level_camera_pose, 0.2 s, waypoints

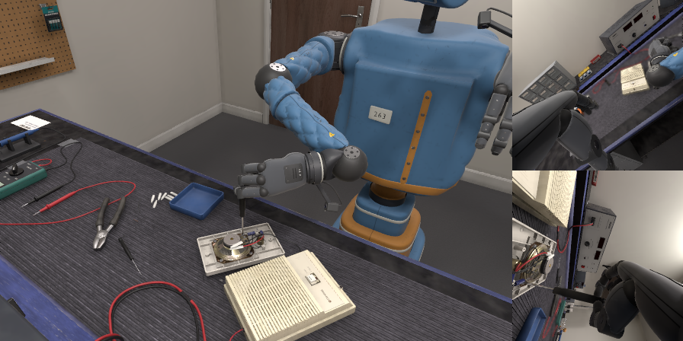R -35 410 572, -83 33 44, -54 -33 -78, 0, tips 17 34 108, 25 55 109, 6 45 64, -14 43 56. L 404 268 532, 0 100 0, 55 0 83, 96, tips 17 13 122, 29 -106 123, 6 -107 125, -18 -107 121. Camera 548, 0 55 83, 100 0 0
R491602393417533544446467422000t500500500i500500500m500500500r500500500 L601567383500600500555500583096t500500500i500500500m500500500r500500500

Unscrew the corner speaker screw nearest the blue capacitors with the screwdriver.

R491603393413533537452466419000t503514493i499487491
